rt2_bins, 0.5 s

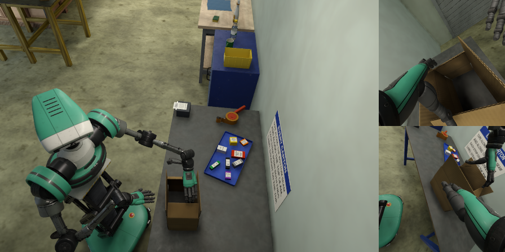R 332 -20 1049, -8 -10 -99, 47 87 -13, 30, tips 55 104 75, 26 144 97, 5 153 102, -17 142 101, -40 123 85. L 549 177 1055, 0 -1 -100, -52 85 -1, 96, tips 16 36 106, 21 -129 107, 4 -131 108, -13 -131 105, -30 -124 85. Base. Camera 819 -485 2457, -24 60 -76, 91 41 3

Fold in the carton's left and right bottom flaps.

0 128 128 128 128 128 128 176 128 128 128 128 128 128 128 128 128 128 128 128 128 128 128 131 123 110 131 128 131 0 128 128 128 128 128 128 128 128 128 128 128 128 128 128 128 128 128 128
